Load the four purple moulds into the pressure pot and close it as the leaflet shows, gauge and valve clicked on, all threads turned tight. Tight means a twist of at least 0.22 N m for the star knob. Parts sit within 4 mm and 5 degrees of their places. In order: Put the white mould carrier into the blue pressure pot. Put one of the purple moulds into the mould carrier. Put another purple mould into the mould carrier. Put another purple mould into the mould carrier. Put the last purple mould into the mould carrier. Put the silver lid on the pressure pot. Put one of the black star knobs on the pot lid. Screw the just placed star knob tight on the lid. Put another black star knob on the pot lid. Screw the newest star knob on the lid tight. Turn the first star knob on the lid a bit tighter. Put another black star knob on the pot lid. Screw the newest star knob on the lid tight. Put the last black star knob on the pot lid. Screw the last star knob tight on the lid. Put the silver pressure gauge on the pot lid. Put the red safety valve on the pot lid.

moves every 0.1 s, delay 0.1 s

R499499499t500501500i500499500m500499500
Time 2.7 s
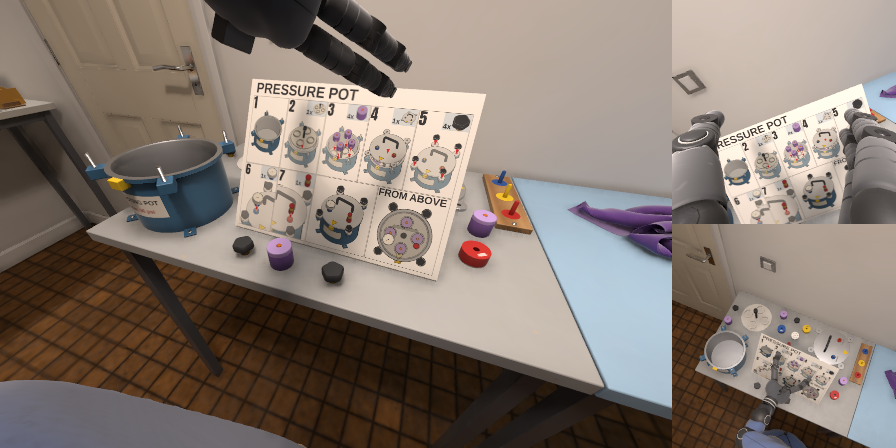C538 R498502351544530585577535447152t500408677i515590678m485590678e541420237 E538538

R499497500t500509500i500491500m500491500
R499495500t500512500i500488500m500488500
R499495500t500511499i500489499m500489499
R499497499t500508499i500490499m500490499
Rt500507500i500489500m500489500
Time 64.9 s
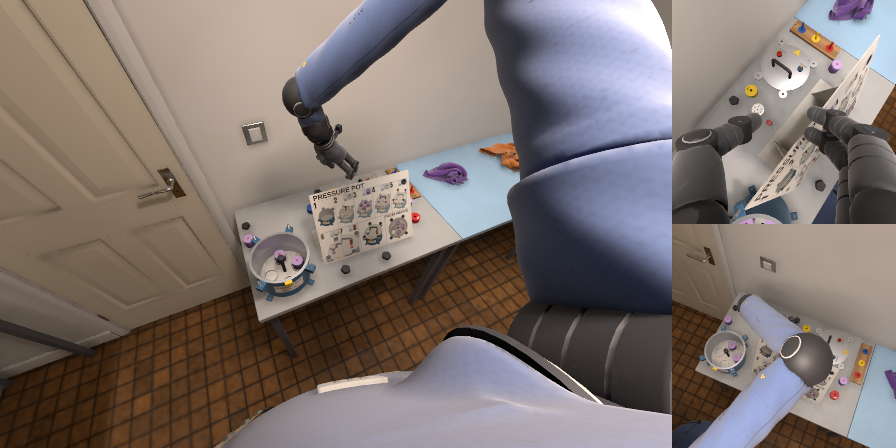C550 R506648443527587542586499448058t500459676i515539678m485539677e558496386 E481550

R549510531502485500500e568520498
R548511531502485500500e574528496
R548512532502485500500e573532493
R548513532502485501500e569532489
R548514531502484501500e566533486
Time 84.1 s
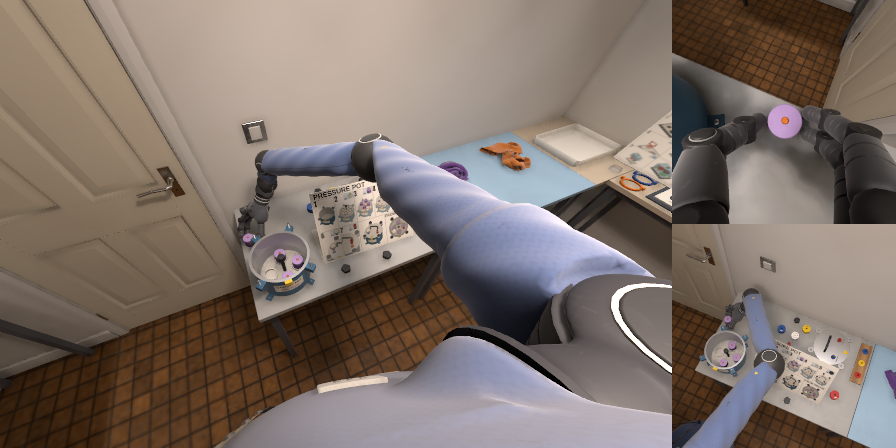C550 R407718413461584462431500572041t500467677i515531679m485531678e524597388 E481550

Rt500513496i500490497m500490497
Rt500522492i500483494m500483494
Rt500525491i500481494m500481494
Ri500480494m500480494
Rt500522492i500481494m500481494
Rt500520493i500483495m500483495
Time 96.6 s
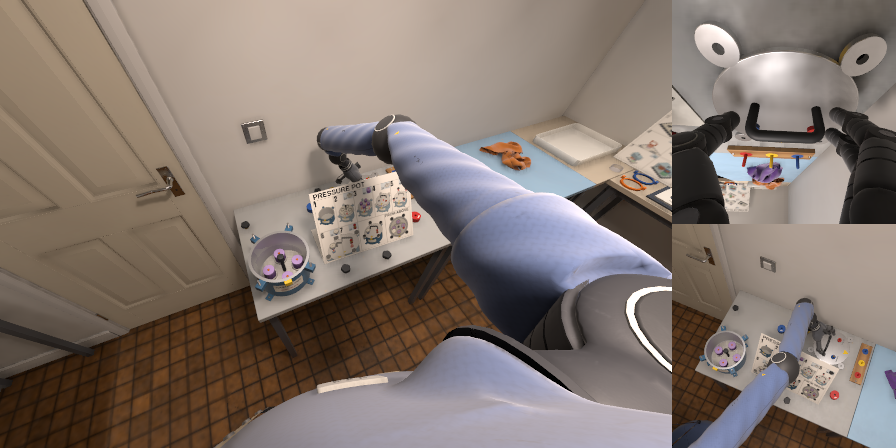C550 R533716493550584522460500592118t500429677i515570678m485570678e536587392 E481550

hold
hold
R500498498
hold
Rt500510500i500493500m500492500
Rt500514500i500489500m500489500
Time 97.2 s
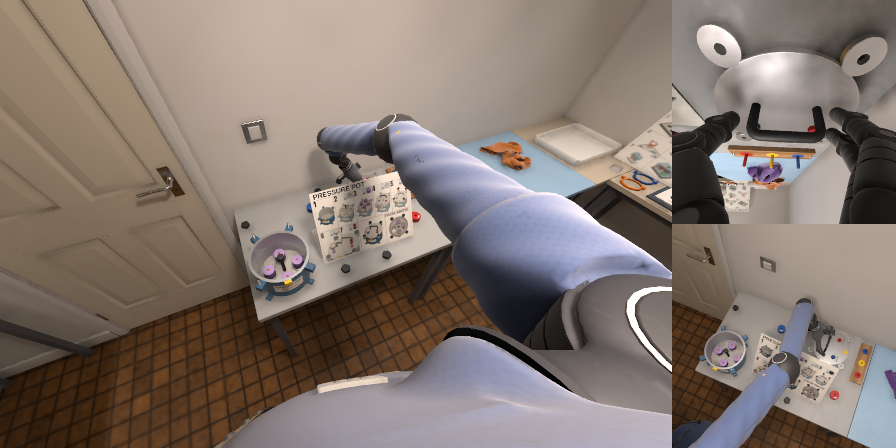C550 R533716493550584522460500592115t500431677i515568678m485568678e537587393 E481550

Ri500489500m500489500
Ri500489500m500488500
Ri500489500m500488500
Rt500492500i500501500m500501500
Rt500505501i500494500m500493500
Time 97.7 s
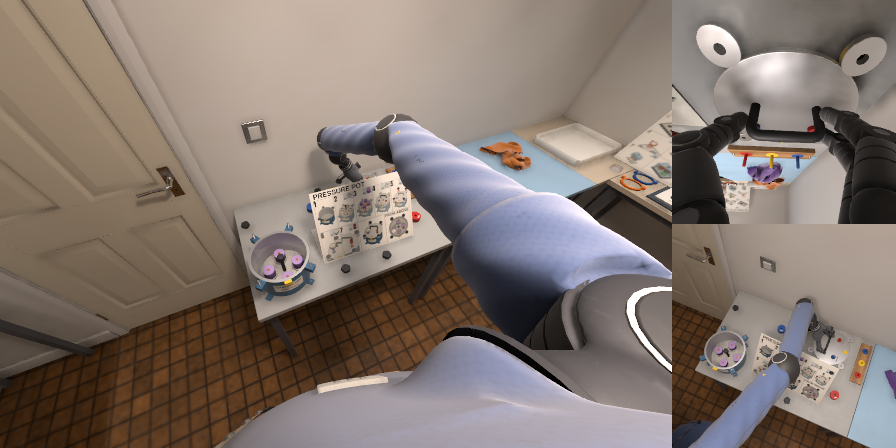C550 R533716493550584521460500592093t500440677i515556678m485556678e537587392 E481550

Rt500519499i500483499m500483499
Rt500531496i500475497m500475497
Rt500527496m500476497
Rt500533494i500472496m500470495
Rm500469495
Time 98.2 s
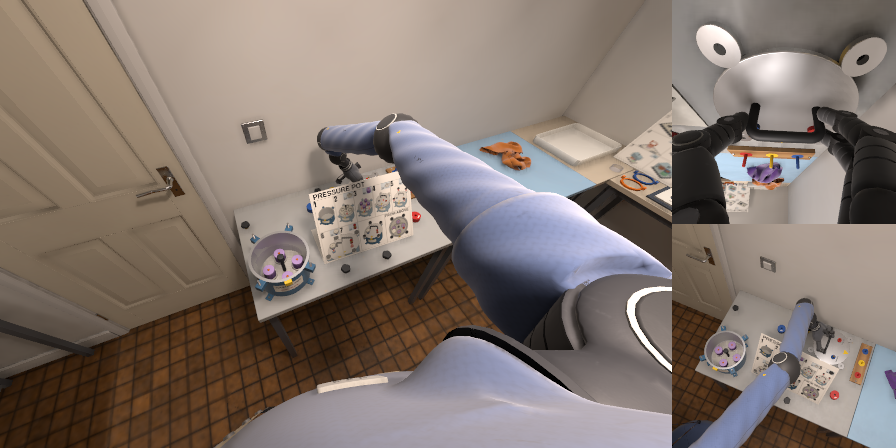C550 R533716493550584522460500592088t500443677i515553678m485554678e537587393 E481550

hold
Rm500470496
hold
R500493497
R500485496
R498471493
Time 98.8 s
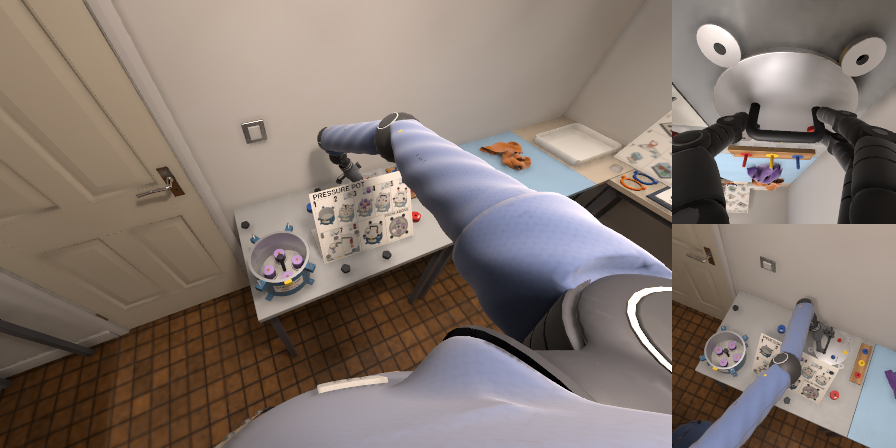C550 R534716492549584521460500592087t500443677i515553678m485553678e538586393 E481550

R494456487
R491445480501497499500e532470508
R489443476500492499500e538468506
R488446475500486499500e537462504
R485449474500480499500e538459501
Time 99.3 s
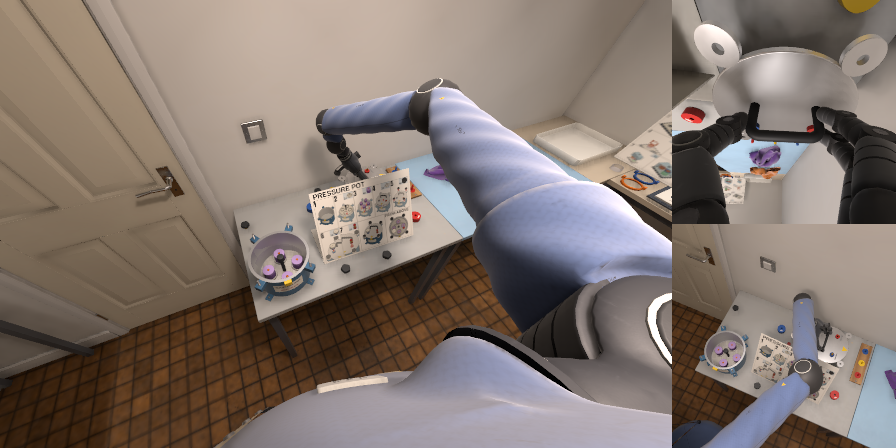C551 R530694484547584526452499588087t500443677i515552678m485553678e556569396 E481550

R483452474500475499500
R482455476500472499500e539462496
R482459478500470499500
R481463481500469499500e543479490
R480467483500468499500e542485489
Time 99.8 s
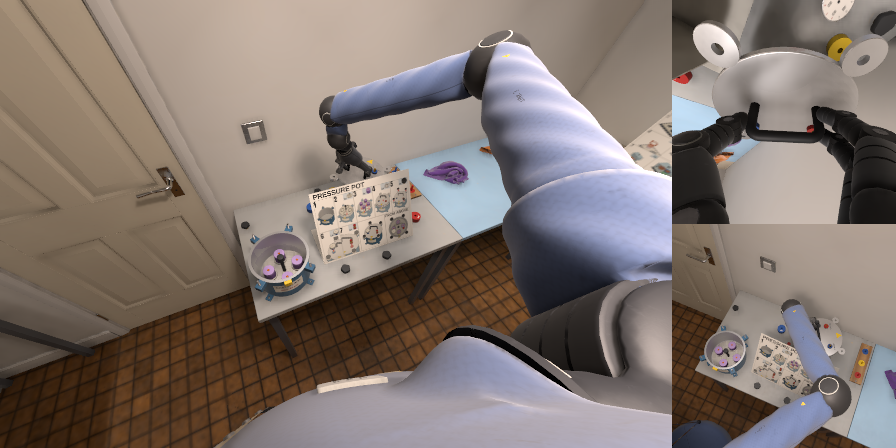C550 R520671473527584547413500550087t500443677i515552678m485553678e585546393 E481550

R477468487500468499500e537487489
R474468489501468500500e534486489
R472470490501468500500e532486488
R471471490501467500500e530489488
R470472490502467501500e528491488
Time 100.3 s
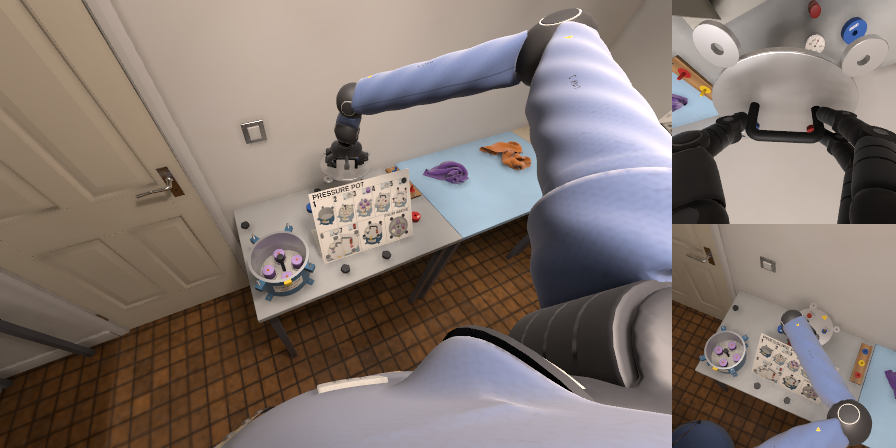C550 R506658467497585553400501493087t500443677i515552678m485553678e602538387 E481550

R472472490502467501500e526491488
R473471488501467501500e525493488
R474470486501467502500e520493490
R476470483501468502500e519494490
R478470481502468502500e516494491
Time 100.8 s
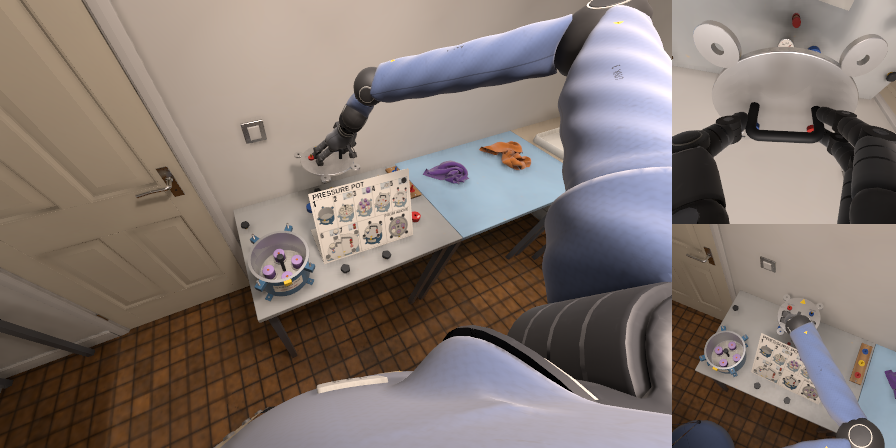C550 R494647462470585544418501443087t500443677i515552678m485553678e611533383 E481550

R479469480501467502500e513493492
R481469479501467501500e509492494
R482469478501467501500e504490496
R483471476501468502500e500490498
R483472474501468502500e495489500
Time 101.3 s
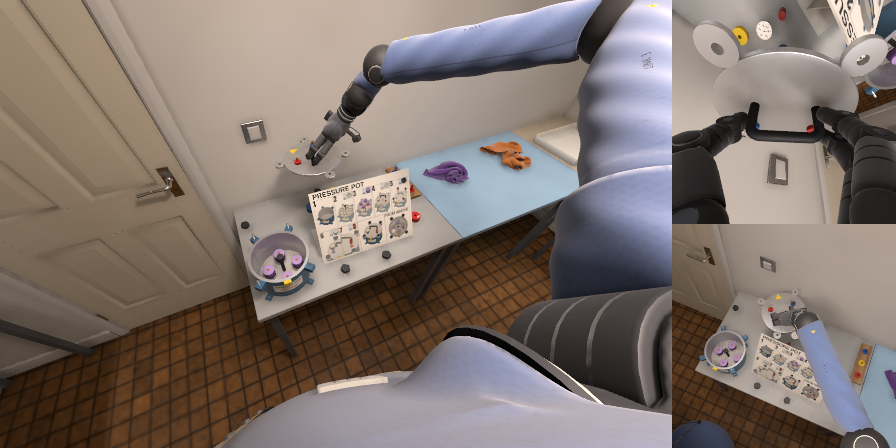C550 R484635451451585520463500407087t500443677i515552678m485553678e616527379 E481550

R483473473500467502500e488488503
R483475472500467502500e482486505
R483479471500468501500e477486507
R482482469500468501500e472484508
R481485468500467501500e467483509
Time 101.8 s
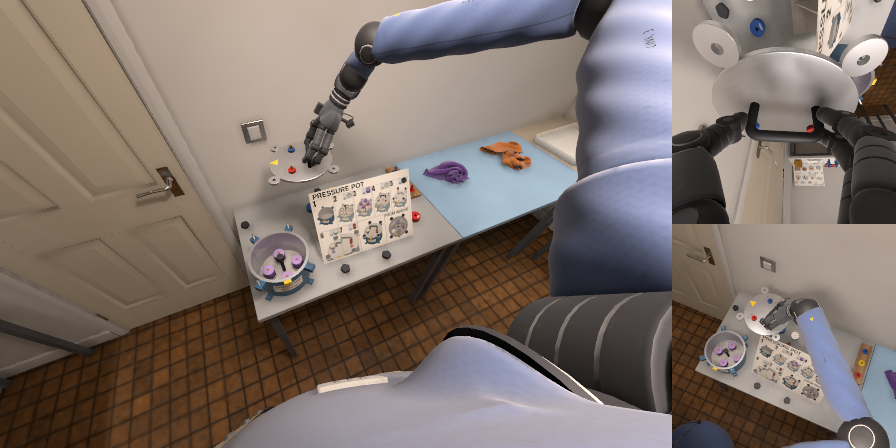C550 R476625436448585489521500402087t500443677i515552678m485553678e609518381 E481550

R481489468500467502500e461483510
R480494468500468501500e455484511
R480501468499468501500e452492513
R480506468499467501500e446497514
R481511471499467501500e440498513
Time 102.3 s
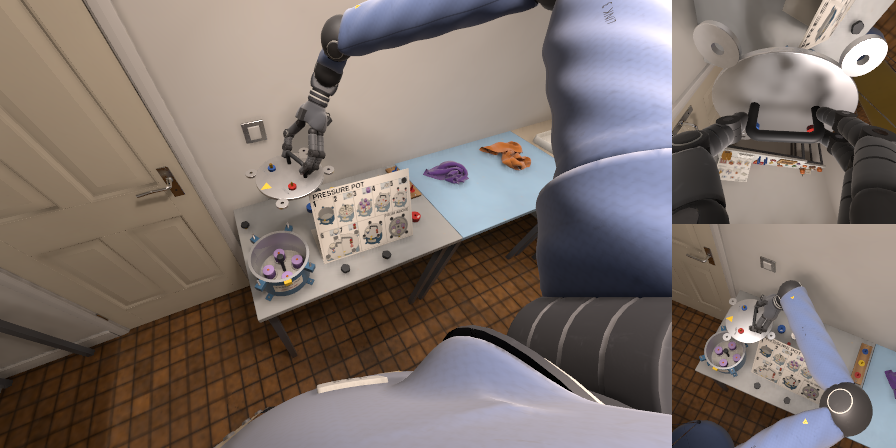C550 R467624419463584462572500430087t500443677i515552678m485553678e589509386 E481550

R480515472499468500500e435501512
R480518473499468500500e432507511
R481521474499468500500e428508508
R481523476500468500500e426511505
R480527475500468500500e424517503
